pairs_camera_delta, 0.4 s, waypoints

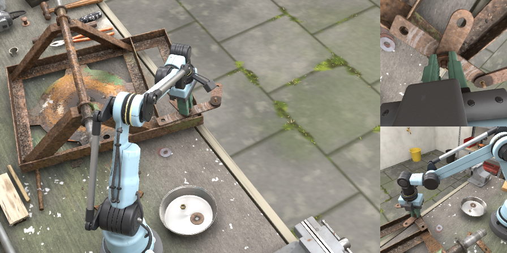R -13 -55 1646, 6 65 76, 36 -72 59, 18. Camera 1299, -6 -64 -76

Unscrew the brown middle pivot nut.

position x=-1 y=+1 z=+1 rotation rx=-3.1 ry=-35.9 rz=-42.6 grip=-18
